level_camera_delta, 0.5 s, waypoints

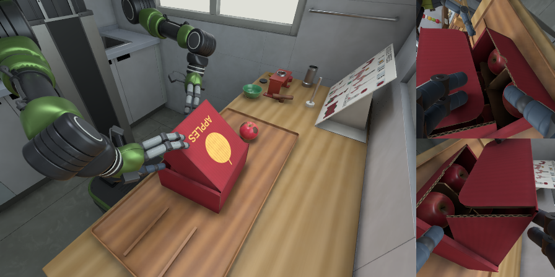R -92 359 334, 67 45 59, 57 -82 -1, 94, tips 0 -56 145, 12 55 147, -12 55 147. L -59 365 519, -9 50 -86, -25 83 50, 40, tips 0 29 145, 12 -28 147, -12 -27 146. Base. Camera 528, 1 67 74, 100 -1 0

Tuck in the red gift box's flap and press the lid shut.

R484519498467489505471t500517500i500488500m500488500 L490536506501499500501t500501500i500500500m500498501 B500499500
